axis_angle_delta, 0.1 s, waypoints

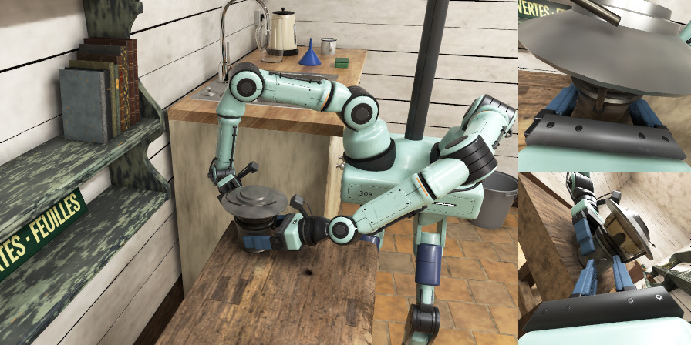R 240 -416 800, 82 57 0, 29 -41 86, 31. L 306 -366 785, -12 -96 -26, -99 12 0, 86. Camera 1204 -116 1401, -87 -24 -44, -27 96 1

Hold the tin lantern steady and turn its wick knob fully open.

right position: 0.4 0.5 0.0; rotation: 0.03 0.15 -0.99 1.2; gripper: 2.8
left position: 0.0 0.0 0.0; rotation: -0.20 -0.15 -0.97 0.3; gripper: 7.6
